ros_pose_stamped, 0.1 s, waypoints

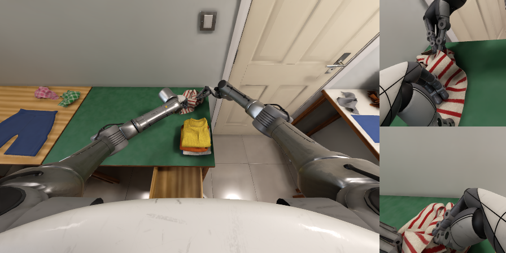R 806 -61 854, -10 76 -64, 99 14 0, 0, tips 17 44 135, 25 51 135, 9 53 136, -11 51 132. L 726 50 816, 2 -1 -100, -84 54 -2, 34, tips 14 -25 134, 25 -76 135, 7 -75 135, -11 -77 131. Base. Head 0 56. Camera 127 0 1497, 55 0 -83, 0 -100 0
right_pose: {position: {x: 0.8058, y: -0.0606, z: 0.8539}, orientation: {x: -0.594, y: -0.684, z: -0.279, w: 0.318}}
right_gripper: {position: 0.0000}
right_thumb: {thumb_x: 0.0174, thumb_y: 0.0444, thumb_z: 0.1351}
right_index: {index_x: 0.0254, index_y: 0.0513, index_z: 0.1348}
right_middle: {middle_x: 0.0088, middle_y: 0.0528, middle_z: 0.1364}
right_ring: {ring_x: -0.0113, ring_y: 0.0510, ring_z: 0.1315}
left_pose: {position: {x: 0.7265, y: 0.0498, z: 0.8163}, orientation: {x: -0.482, y: 0.876, z: -0.008, w: 0.006}}
left_gripper: {position: 0.0340}
left_thumb: {thumb_x: 0.0144, thumb_y: -0.0252, thumb_z: 0.1341}
left_index: {index_x: 0.0246, index_y: -0.0758, index_z: 0.1353}
left_middle: {middle_x: 0.0067, middle_y: -0.0750, middle_z: 0.1351}
left_ring: {ring_x: -0.0114, ring_y: -0.0766, ring_z: 0.1312}
base: {forward: 0.0000, left: 0.0000, turn_left: 0.000}
head: {pan: 0.002, tilt: 0.978}

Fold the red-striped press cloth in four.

right_pose: {position: {x: 0.8063, y: -0.0607, z: 0.8535}, orientation: {x: -0.595, y: -0.686, z: -0.273, w: 0.317}}
right_thumb: {thumb_x: 0.0231, thumb_y: 0.0846, thumb_z: 0.1139}
right_index: {index_x: 0.0184, index_y: 0.0304, index_z: 0.1245}
right_middle: {middle_x: 0.0049, middle_y: 0.0400, middle_z: 0.1289}
right_ring: {ring_x: -0.0113, ring_y: 0.0509, ring_z: 0.1315}
left_pose: {position: {x: 0.7292, y: 0.0477, z: 0.8123}, orientation: {x: -0.483, y: 0.875, z: -0.009, w: 0.003}}
left_gripper: {position: 0.0235}
left_thumb: {thumb_x: 0.0154, thumb_y: -0.0292, thumb_z: 0.1340}
left_index: {index_x: 0.0245, index_y: -0.0692, index_z: 0.1353}
left_middle: {middle_x: 0.0067, middle_y: -0.0689, middle_z: 0.1349}
left_ring: {ring_x: -0.0114, ring_y: -0.0698, ring_z: 0.1312}
base: {forward: 0.0005, left: 0.0001, turn_left: 0.000}
head: {pan: 0.007, tilt: 0.978}
